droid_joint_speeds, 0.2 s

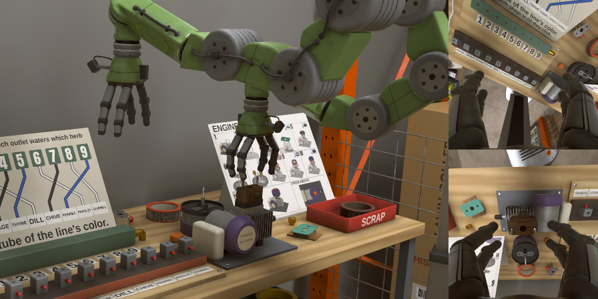R joints 6 -25 65 72 122 146 46, 441 -233 201, 0 0 -100, 34 94 0, 82, tips 19 -50 147, 18 49 147, -18 49 146, -18 -49 146. L joints -15 34 51 25 125 142 -122, 628 51 332, 0 0 -100, 14 -99 0, 126, tips 18 74 147, 18 -74 147, -18 -74 147, -18 74 147. Torso joints 847. Base. Camera -265 1408 635, 42 -88 -21, -90 -44 5

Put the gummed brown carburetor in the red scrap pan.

[0.00, 0.17, -0.46, 0.12, 0.28, -0.36, 0.28, 0.35, 0.000, 0.000, 0.000, 0.000, 0.000, 0.000, 0.000, 0.000, 0.000, 0.000, 0.000, 0.000, 0.00, 0.00, 0.00, 0.00, 0.00, 0.00, 0.00, 0.00, 0.000, 0.000, 0.000, 0.000, 0.000, 0.000, 0.000, 0.000, 0.000, 0.000, 0.000, 0.000, 0.000, 0.000, 0.000, 0.00]
